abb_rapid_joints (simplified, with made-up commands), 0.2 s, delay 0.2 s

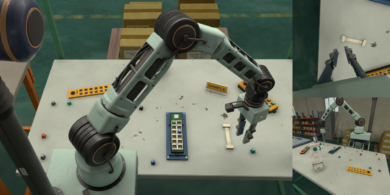R joints 51 43 -20 94 19 46 -15, 247 -484 92, -1 0 -100, 90 44 -1, 29. Torso joints 321. Base. Camera -488 -180 1085, 68 4 -73, 3 -100 -3
MoveAbsJ [51.4,43.5,-19.9,94.5,18.5,45.7,-15.4], v10, fine, tool0;
g_MoveTo 28.7;
Set_torso [321.3];
Set_base [0.0,0.0,0.0];

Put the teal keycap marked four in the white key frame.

MoveAbsJ [54.6,52.4,-22.0,84.5,23.4,47.4,-5.2], v200, fine, tool0;
Set_base [-0.1,-0.1,0.0];
